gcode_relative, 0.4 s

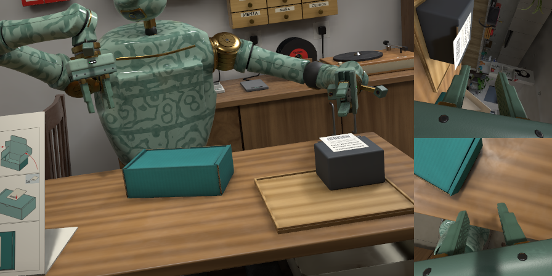R 482 -236 1042, 20 4 -98, 18 -98 0, 40. L 711 298 981, 76 -64 -9, 6 -7 100, 36. Base. Camera 1805 -392 1300, -92 29 -28, 33 93 -13

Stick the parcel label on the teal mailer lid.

T2 G91 G1 X17.5 Y-15.1 Z-45.4
